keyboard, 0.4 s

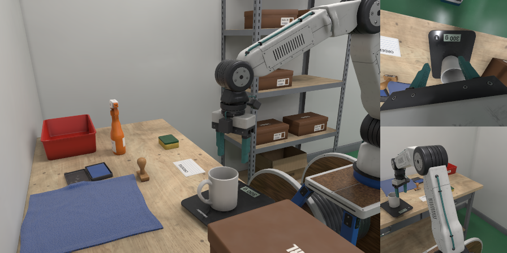R 109 336 752, 0 100 0, 74 0 -67, 70. Camera 474, -1 31 95, 100 3 0

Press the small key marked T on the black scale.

> d21 f60 w39 x40
